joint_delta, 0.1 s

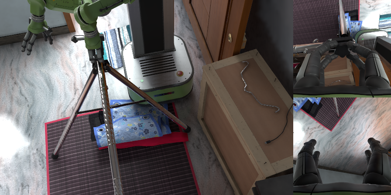R joints 77 -24 75 73 142 129 105, 216 -630 811, 22 -32 -92, 67 -64 38, 126, tips 18 -74 147, 18 74 147, -18 74 147, -18 -74 147. L joints -58 67 30 1 138 119 -171, 418 -334 875, 3 0 -100, -99 14 -3, 21, tips 19 19 145, 18 -19 145, -18 -19 145, -18 20 146. Torso joints 548. Camera 1465 -229 2064, -55 5 -84, 19 98 -6

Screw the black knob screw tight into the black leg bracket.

L500499500501500501501499t501500500i500499500m500499500r500501500
